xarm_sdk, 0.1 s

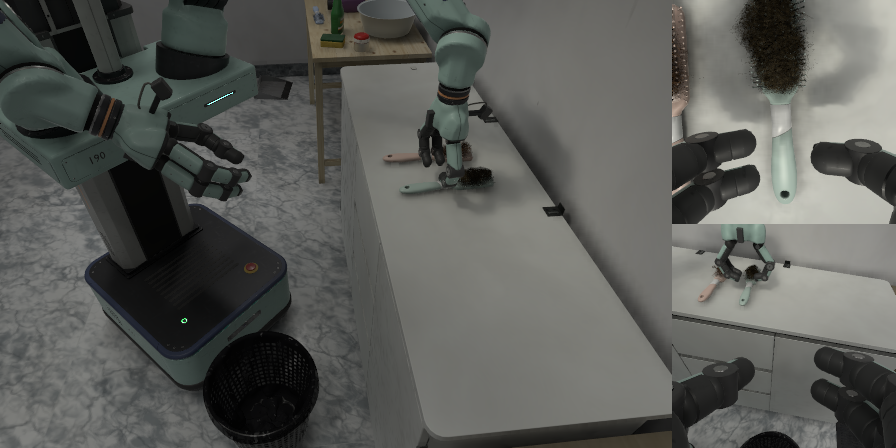R 512 -97 962, 53 63 -57, 78 -62 4, 50, tips 0 -37 176, 15 35 178, -15 35 178. L 684 310 799, 0 0 -100, 77 -63 0, 40, tips 0 32 159, 15 -30 160, -15 -30 160. Camera 1016 -445 1394, -46 56 -69, 77 64 0
right.set_servo_cartesian([512.4, -97.2, 962.2, 176.2, -55.3, 54.9])
right.set_gripper_position(277)
right.move_thumb(0.0, -36.9, 176.3)
right.move_index(15.2, 35.2, 177.8)
right.move_middle(-15.2, 35.2, 177.8)
left.set_servo_cartesian([684.0, 309.6, 799.1, -179.9, 0.0, 50.6])
left.set_gripper_position(222)
left.move_thumb(0.0, 32.1, 158.5)
left.move_index(15.2, -30.2, 159.9)
left.move_middle(-15.2, -30.2, 159.9)

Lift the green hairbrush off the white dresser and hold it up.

right.set_servo_cartesian([512.2, -97.1, 962.3, 176.2, -55.4, 54.9])
right.set_gripper_position(278)
right.move_thumb(0.0, -37.4, 176.3)
right.move_index(15.2, 35.6, 177.9)
right.move_middle(-15.2, 35.6, 177.9)
left.set_servo_cartesian([684.0, 309.6, 795.4, -180.0, 0.0, 50.6])
left.move_thumb(0.0, 32.7, 158.2)
left.move_index(15.2, -30.3, 160.6)
left.move_middle(-15.2, -30.3, 160.6)
